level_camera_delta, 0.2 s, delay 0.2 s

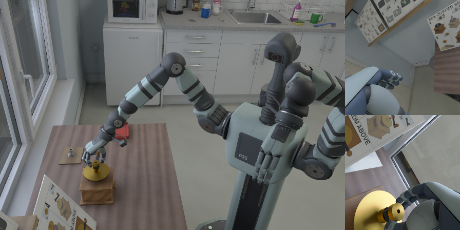R -246 853 949, 1 100 2, -92 2 -40, 33, tips 13 17 105, 20 62 106, 5 62 105, -8 34 55. L 264 519 590, 0 100 0, 57 0 82, 81, tips 13 10 103, 18 -89 104, 3 -89 105, -11 -90 102. Base. Camera 1023, 4 54 84, 100 -7 0

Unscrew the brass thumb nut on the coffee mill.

R498500499500595502497t500503500i500497500m500498500r500500500 L499500501 B500500500
